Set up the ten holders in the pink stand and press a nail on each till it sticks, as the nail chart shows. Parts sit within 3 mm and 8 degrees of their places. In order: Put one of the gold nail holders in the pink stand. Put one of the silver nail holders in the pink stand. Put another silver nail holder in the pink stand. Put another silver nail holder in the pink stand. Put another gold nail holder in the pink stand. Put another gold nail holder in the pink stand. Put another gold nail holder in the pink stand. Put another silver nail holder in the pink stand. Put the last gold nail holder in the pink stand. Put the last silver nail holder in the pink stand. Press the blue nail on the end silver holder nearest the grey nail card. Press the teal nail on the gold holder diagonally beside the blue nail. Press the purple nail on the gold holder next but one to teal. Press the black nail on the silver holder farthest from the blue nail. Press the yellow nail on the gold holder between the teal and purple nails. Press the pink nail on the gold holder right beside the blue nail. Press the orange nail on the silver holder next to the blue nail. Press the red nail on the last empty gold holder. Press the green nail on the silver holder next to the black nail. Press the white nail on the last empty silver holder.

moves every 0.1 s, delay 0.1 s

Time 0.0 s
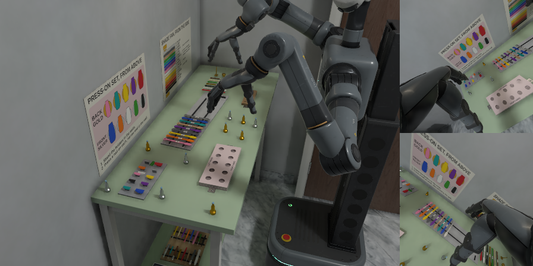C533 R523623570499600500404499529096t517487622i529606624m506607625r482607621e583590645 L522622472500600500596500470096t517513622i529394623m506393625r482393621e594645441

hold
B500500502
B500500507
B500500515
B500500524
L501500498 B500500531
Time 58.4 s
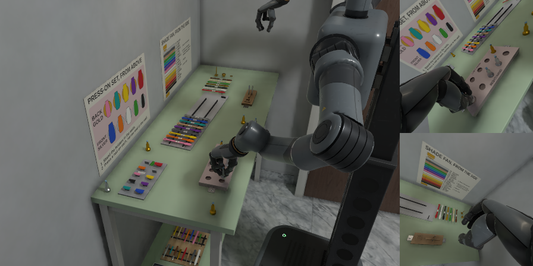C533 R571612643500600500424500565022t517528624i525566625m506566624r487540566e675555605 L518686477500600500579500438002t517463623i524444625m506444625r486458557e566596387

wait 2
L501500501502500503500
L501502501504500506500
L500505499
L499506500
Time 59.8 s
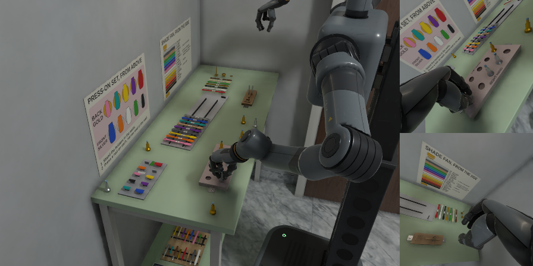C533 R571612643500600500424500565022t517528624i525566625m506566624r487540566e675555605 L517690477495600503578506438002t517463623i524444625m506444625r486458557e572603388

hold
hold
hold
hold
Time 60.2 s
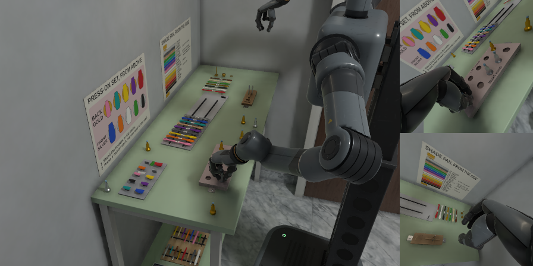C533 R571612643500600500424500565022t517528624i525566625m506566624r487540566e675555605 L517691477495600504578506438002t517463623i524444625m506444624r486458557e572605388

hold
Lt500496499i500502499m500503498
L501500500t499500500i500501500m500501500
Lt500501500i500499500m500499500
Lt500501500i500498500m500498500
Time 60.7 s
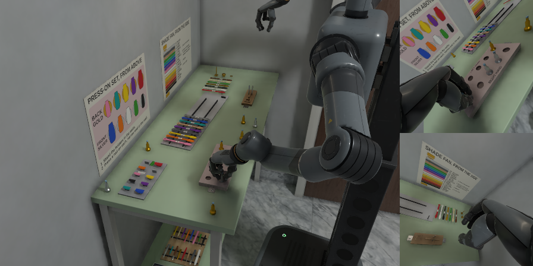C533 R571612643500600500424500565022t517528624i525566625m506566624r487540566e675555605 L517691477495600504578506438004t517464623i524444625m506443625r486458557e572605388

Lt500502500i500497500m500498500
Lt500503500i500497500m500497500
Lt500508500i501492500m500492500r500501504
Lt500506500r500501505
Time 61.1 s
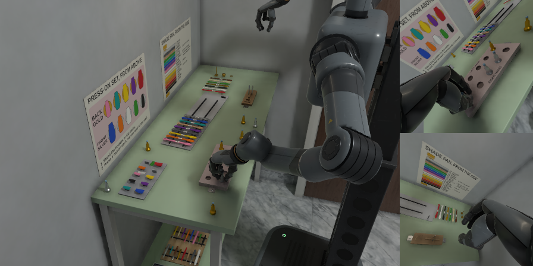C533 R571612643500600500424500565022t517528624i525566625m506566624r487540566e675555605 L517691477495600503578506438010t517467623i525440625m506440625r486458557e572605388

Lr500501505
Lm500499500r500501505
L499494500t500501500r500501504e497493498
L499484500500501500500r500501503e493482496
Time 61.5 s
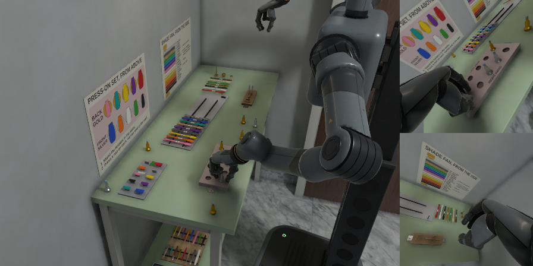C533 R571612643500600500424500565022t517528624i525566625m506566624r487540566e675555605 L517691477495600504579506438021t516472623i525434625m506434625r487459564e572605388

L499475500r500500502e489474497
L499471501499501500500
L497471505499501500500
L493473510500502500500
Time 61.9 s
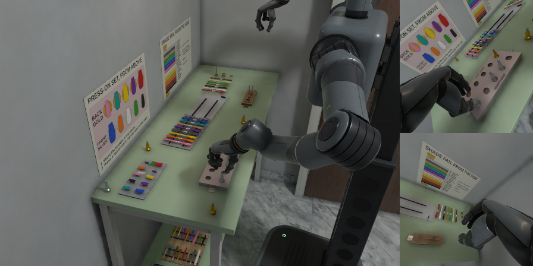C533 R571612643500600500424500565022t517528624i525566625m506566624r487540566e675555605 L516680478495600503578506437022t516472623i525434625m506434625r487460567e568594386

L487476516500502499500
Re501500500 L481480523e465489511
L476486528499501500500e467508513
L472492531499502500500e477536512
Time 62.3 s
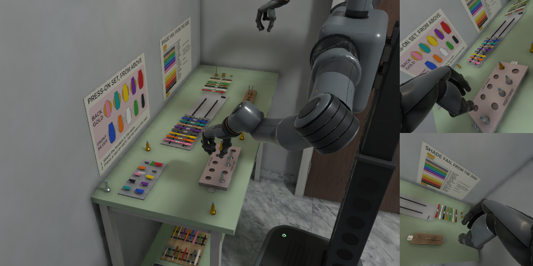C533 R571612643500600500424500566022t517528624i525566625m506566624r487540566e675555605 L510670486496600503576505435022t516472623i525434625m506434625r487460567e557587389

L472495534500502500500e481550515
L470496542500503500500e472552526
L465498551500503500500e463549538
L466499558500503500500
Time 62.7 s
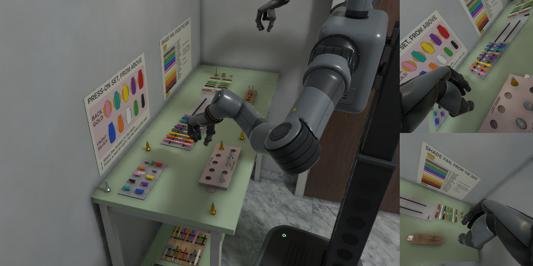C533 R571612643500600500424500565022t517528624i525566625m506566624r487540566e675555605 L497669502497600502574504433022t516472623i525434625m506434625r487460567e546605397

L472499563500503500500
L489498564500503500500
L509498562500503500500
L531498551500503500500
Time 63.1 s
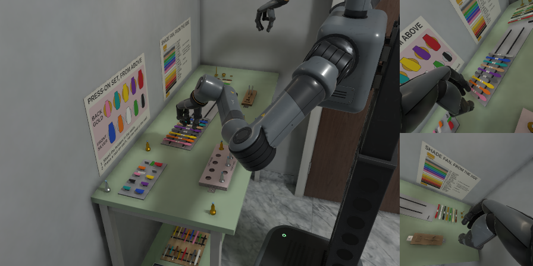C533 R570613643500600500424500566022t517528624i525566625m506566624r487540566e675555605 L489669530498600501571502429022t516472623i525434625m506434625r487460567e530622420

L549498538500503500500
L560499524500502500500e505517519
L565500514500502500500
L563501508500503499500
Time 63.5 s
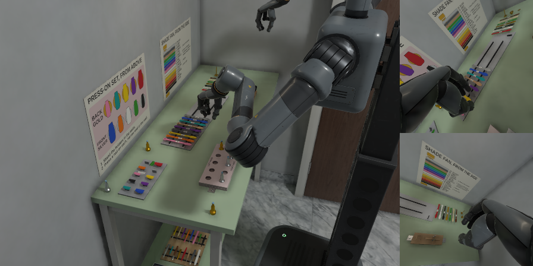C533 R571612643500600500424500566022t517528624i525566625m506566624r487540566e675555605 L511669545499600500568501426022t516472623i525434625m506434625r487460567e529632435

L559504505500503499500
L548508504
L536512503500501499500
L525516502
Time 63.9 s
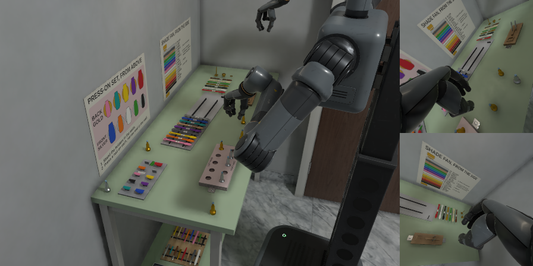C533 R571612643500600500424500565022t517528624i525566625m506566624r487540566e675555605 L535671547499600500565501424022t516472623i525434625m506434625r487460567e535639439

L517521501e506505500
L509522500
L503520500
L501514500
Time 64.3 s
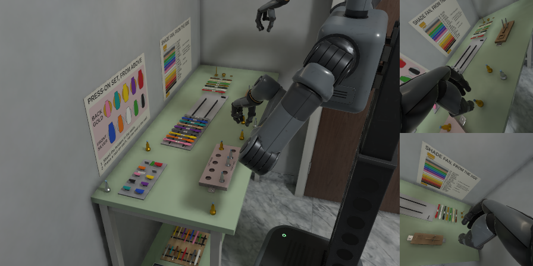C533 R571612643500600500424500565022t517528624i525566625m506566624r487540566e675555605 L541680547500600500565500424022t516472623i525434625m506434625r487460567e538642440

hold
hold
hold
hold
L500508500
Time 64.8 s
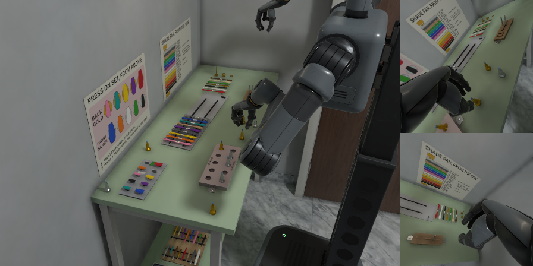C533 R571612643500600500424500565022t517528624i525566625m506566624r487540566e675555605 L541682547500600500565500424022t516472623i525434625m506434625r487460567e539643440

L500516499
L500518499
L500518499
L501516500
